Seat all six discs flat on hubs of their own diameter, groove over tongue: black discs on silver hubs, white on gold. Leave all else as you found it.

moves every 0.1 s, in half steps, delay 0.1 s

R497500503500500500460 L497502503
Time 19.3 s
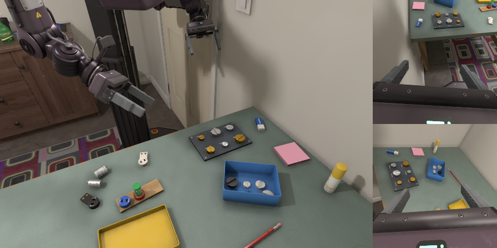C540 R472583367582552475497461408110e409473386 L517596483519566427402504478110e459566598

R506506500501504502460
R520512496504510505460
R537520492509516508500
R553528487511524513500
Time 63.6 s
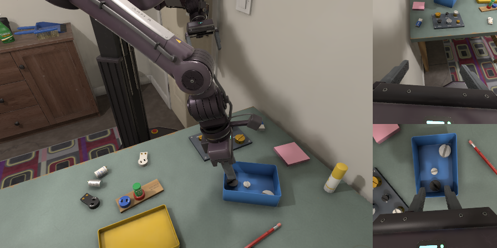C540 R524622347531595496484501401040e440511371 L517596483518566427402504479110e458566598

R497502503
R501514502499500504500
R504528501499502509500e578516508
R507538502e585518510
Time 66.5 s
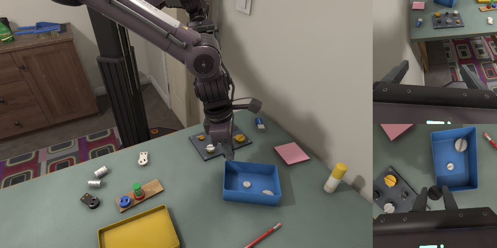C540 R524620365525597494476500403031e440510371 L517596484518566427402504479110e458566598

R485506602500512500500
R486508597500510500500e554504503
R485514589500510500500
R489522569500508500500
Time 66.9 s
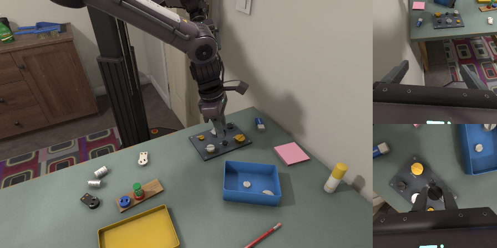C540 R522622387525597491468500405031e444511371 L517596484518566427402504479110e458566598

R492530551502506499500
R493530530502504499500
R492524515500502500500
R496514506
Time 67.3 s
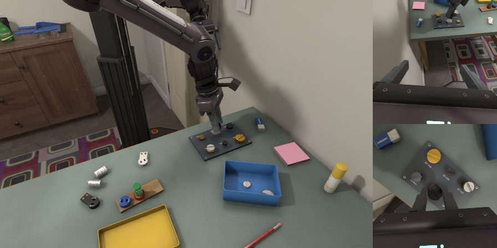C540 R521627397524597491463500407031e449514372 L517596484518566427402504479110e458566598

hold
hold
hold
R497502499
R499506498
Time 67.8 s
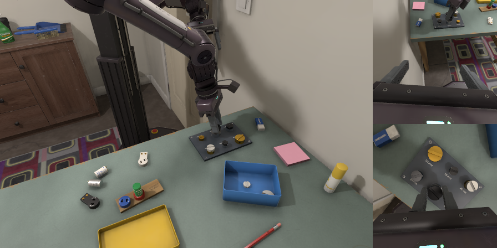C540 R520628397524597490463500407031e449514372 L517596484518566427402504479110e458566598

R497508499
R496508499
R496506499
R494504500
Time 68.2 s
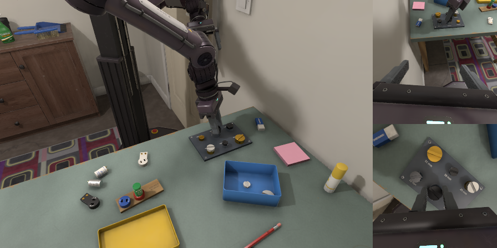C540 R521630397524597490463500407031e450514372 L517596484518566427402504479110e458566598

hold
R491504499
R493508498
R496510499
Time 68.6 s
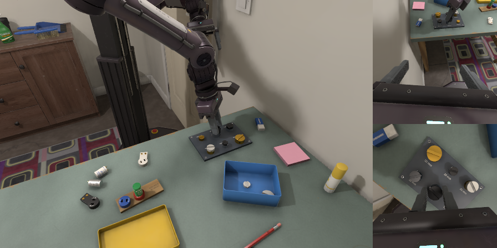C540 R520630397525596491463500407031e450514372 L517596484518566427402504479110e458566598

R496512501
R496514501
R497514499
hold
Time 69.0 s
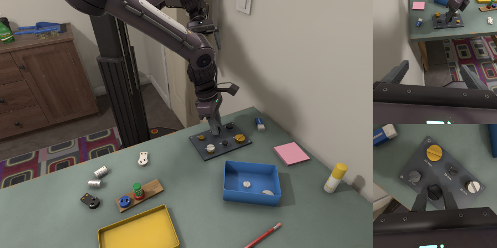C540 R520631397525596490463500407031e451515372 L517596484518566427402504479110e458566598

R496510499
R496504499
hold
hold
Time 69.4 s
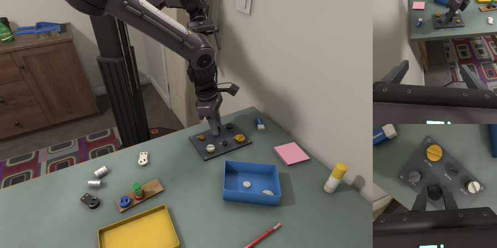C540 R520631397524597490463500407031e450515372 L517597484518566427402504478110e459566598

hold
hold
R497504499500500500510
hold
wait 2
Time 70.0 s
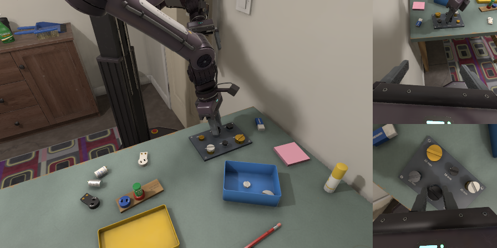C540 R520631397524597490463500407040e450515372 L517596484518566427402504479110e458566598

hold
R496500501
R496496501
R496484501
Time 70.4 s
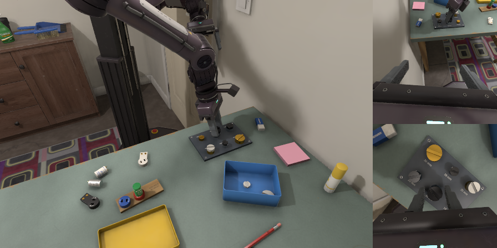C540 R520631397524597490463500407041e450515372 L517596484518566427402504479110e458566598

R499472496500498500500
R508474479500488500500
R519482460499478498460
R520492451499476498500
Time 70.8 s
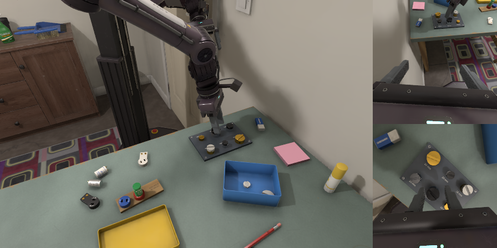C540 R523625392525596492472500404041e447512372 L517596484518566427402504479110e458566598

R520500453499478498500
R515510463499482498500
R511516475499484498500
R504516486500488500500
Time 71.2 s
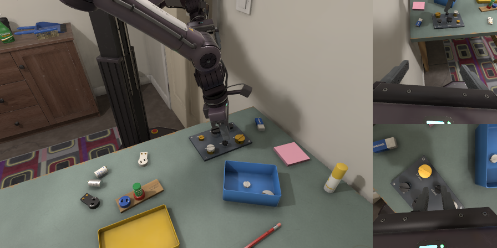C540 R527627384527596496486500401011e447512372 L517596484518566427402504479110e458566598

R500512494498494501500
R497508499
hold
hold
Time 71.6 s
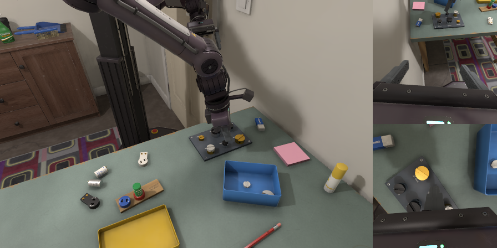C540 R527629383527596496489499401000e448513372 L517596484518566427402504479110e458566598

R496506501
R494512500
R494514500
R496512501
R496512501
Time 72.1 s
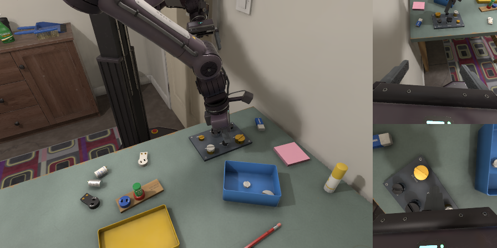C540 R527631383527596496489500401000e449514372 L517596484518566427402504479110e458566598

R496514501
R496516501500498500500e540506508
hold
R496510501
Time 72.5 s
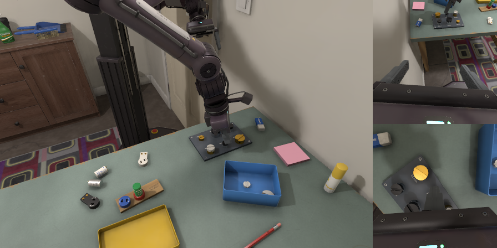C540 R527631383528596496489499401000e450513372 L517596484518566427402504479110e459566598

R496504501
R496496501
R496492501
R496492501
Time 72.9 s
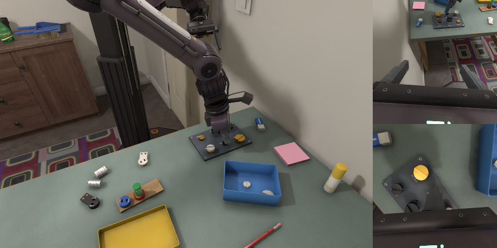C540 R527631383527596497489499401000e450513372 L517597483518566427402504478110e459566598

hold
R496498501
hold
R497498499
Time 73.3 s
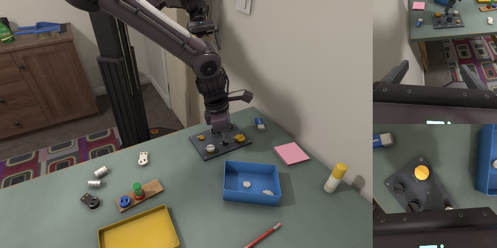C540 R527630383527596496489499401000e449513372 L517596484518566427402504479110e458566598

R497482499
R498466492
R506464460500506494500
R517470429499512490500
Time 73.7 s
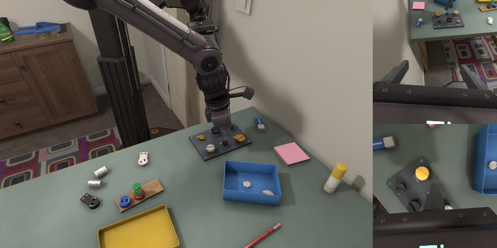C540 R528625381528596496489500401000e445511371 L517596484518566427402504479110e458566598

R525482410498512488500
R526494401498512488500
R526500399498514488500
R527500403496514487500
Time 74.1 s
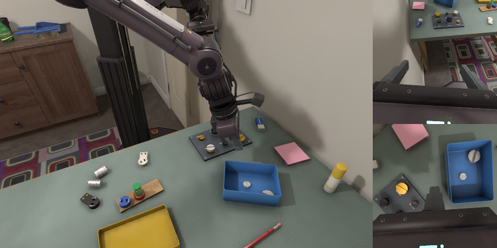C540 R534622360536593492479500402000e445511371 L517596484518566427402504479110e458566598

R523498408496512487500
R519496418496510489500
R514498439497508490500e558514510
R508500461498506494500
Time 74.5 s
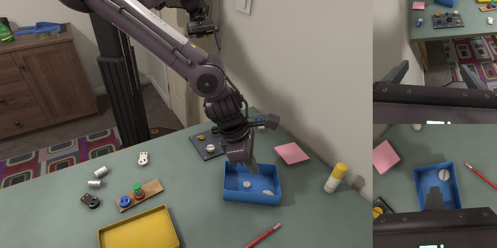C540 R539621341543589487470500405000e449513372 L517596483518566427402504479110e458566598

R505496482
R497498497
hold
hold
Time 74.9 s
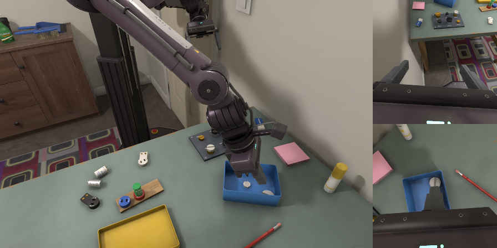C540 R541621337545588486469500405000e450513372 L517596483518566427402504479110e458566598

hold
hold
R495500504
hold
R495500504
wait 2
R504510501
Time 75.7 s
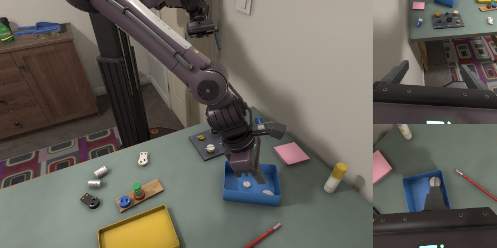C540 R541622337544588486468500405000e450513372 L517596483518566427402504479110e458566598

R511522496
R518530496
R518532496497500499500
R514530498
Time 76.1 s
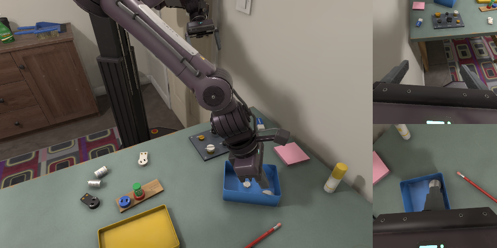C540 R544627336544588485469500405000e457518374 L517596483518566427402504479110e458566598

R508524498
R504518501500500500500
R499514503
R496510501
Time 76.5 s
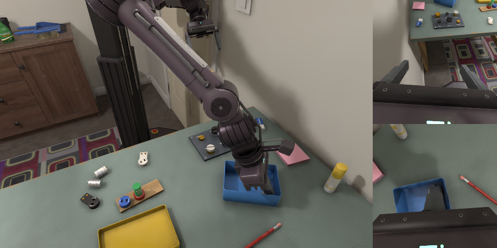C540 R547633335545588485469500405000e461522376 L517596483518566427402504479110e458566598

R494510502
R494508506
R493508511
R494508515
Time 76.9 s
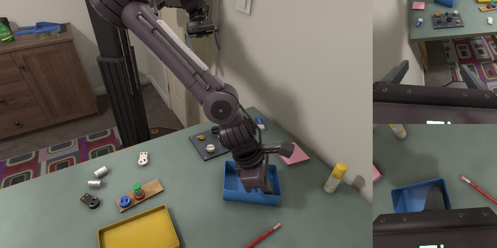C540 R547633335545588484468500405000e462522376 L517596484518566427402504479110e458566598

R494508515
R492508515
R492508515
R492508515
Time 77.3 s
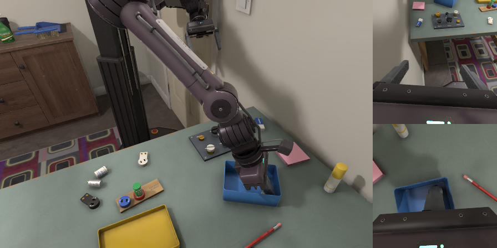C540 R547633337545588484468500405000e461522376 L517596484518566427402504479110e458566598

R492508515
R492508513
R492508513
R492508513
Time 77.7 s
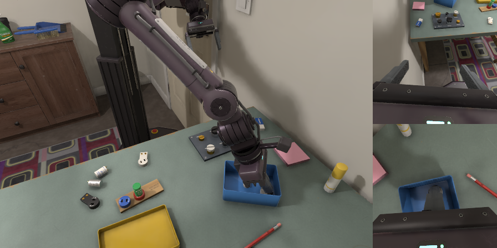C540 R547633339545588484468500405000e460521376 L517596484518566427402504479110e458566598

R492508515
R492508515
R492508513501498502500
R492500509501496502500
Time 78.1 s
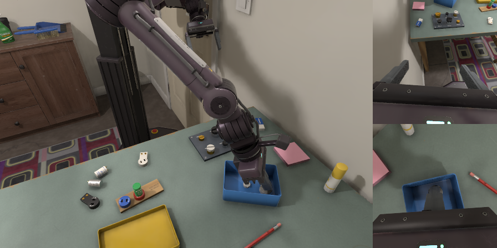C540 R547633341545588485468500405000e460521376 L517596484518566427402504479110e458566598

R491490505501494504540
R494486502502486508500
R496486501502478512500
R497488503502476512500
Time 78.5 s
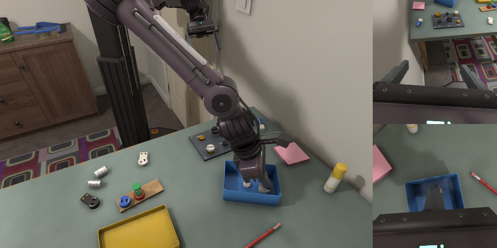C540 R547632341543590490476500403000e461519376 L517596483518566427402504479110e458566598

R497488503501478510500
R492494502501482508500
R492494502500488506500
hold
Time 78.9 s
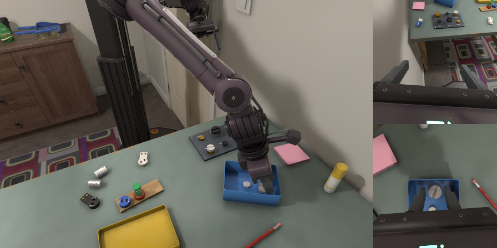C540 R547630341537593497491500400040e465518377 L517596484518566427402504479110e458566598

R494498502500498500500
hold
hold
hold
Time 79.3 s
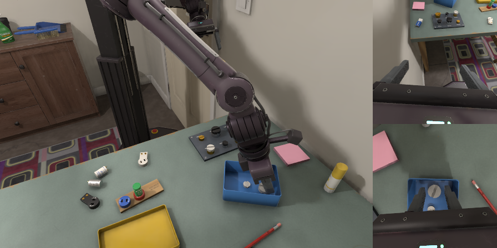C540 R547630341537593497493500400040e465518377 L517596483518566427402504479110e458566598

hold
R496512506
R496526508501500502500
R496526506
R495516504
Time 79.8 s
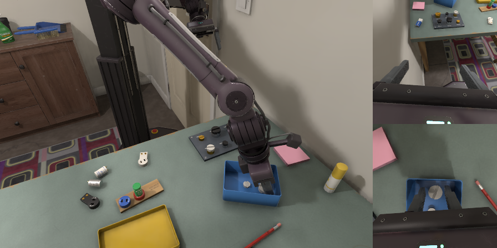C540 R548634341536593498493500400040e468521379 L517596484518566427402504479110e458566598

hold
hold
R492498502498500501460
hold
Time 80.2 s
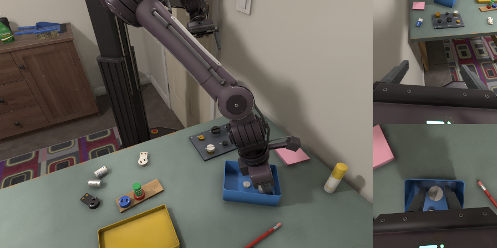C540 R547635341536593498493500400040e468522379 L517596484518566427402504479110e458566598

R495498504500500500500
R493498504
hold
hold
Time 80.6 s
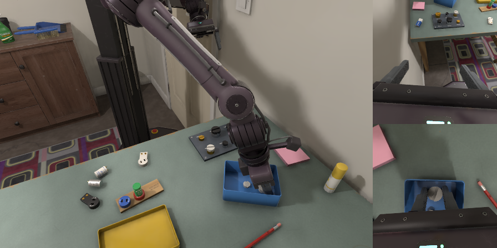C540 R547635342536593498493500400031e468522379 L517596484518566427402504479110e458566598

hold
hold
R492484502
R493468504
R491450511500504500500
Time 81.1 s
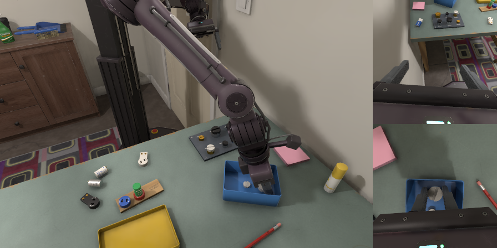C540 R547632342536593498493500400031e466519377 L517596483518566427402504479110e458566598

R488440527500508500500
R483450552500512500500
R477468577500514500500
R474486588500514500500e497490499
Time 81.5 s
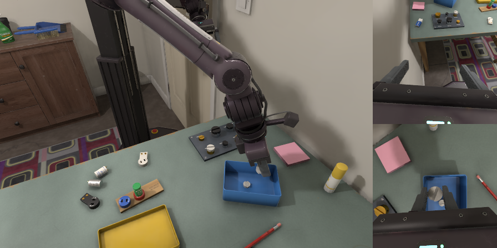C540 R545621352536593494485500401031e456512373 L517596483518566427402504479110e458566598

R473496591501514502500
R476500592501516502500
R474502593500516500500
R473508585500514500500
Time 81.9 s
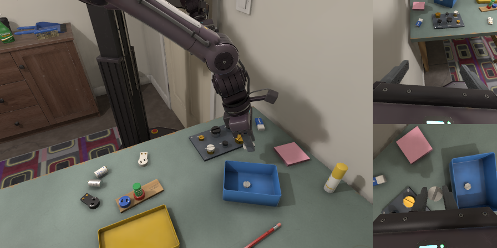C540 R540621373535593490473500404031e451511372 L517596484518566427402504479110e458566598

R476510575500512500500
R481516563500510500500
R485520549500508500500
R488518533500506500500
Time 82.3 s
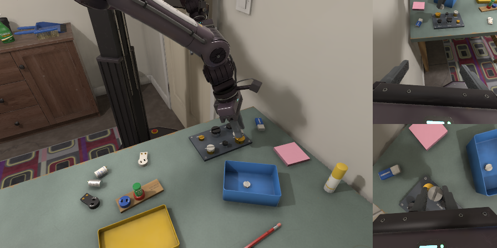C540 R536624387534593487465500406031e453513373 L517596484518566427402504479110e458566598

R492514521
R493508511
hold
hold
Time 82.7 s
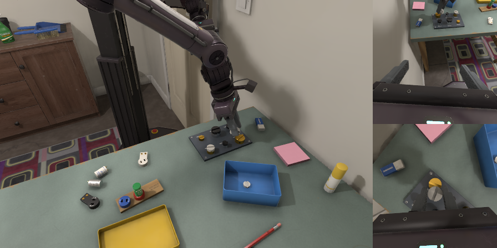C540 R535626390534593487464500407031e454514373 L517596484518566427402504479110e458566598

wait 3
R497500499
R497500497
hold
hold
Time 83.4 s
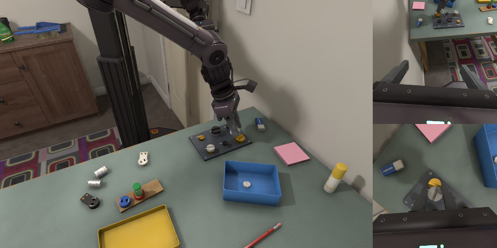C540 R535626389534593487464500407031e454513373 L517596484518566427402504479110e458566598

hold
R506504498
R515506495e551502513
R515508495e551506515
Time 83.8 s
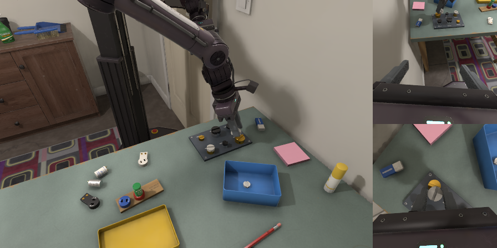C540 R537627389534593487464500407031e456513373 L517596484518566427402504479110e458566598

R513510494500500500500
R506512498
R500508500
hold
